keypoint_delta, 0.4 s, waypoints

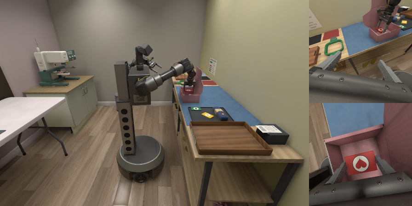R 357 534 1458, 1 96 29, 100 0 -4, 84. L 46 382 1785, 82 50 -28, -47 31 -83, 110. Base. Camera 615, -1 42 91, 100 2 0

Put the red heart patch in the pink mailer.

R501558502504500498495500500 L500500499
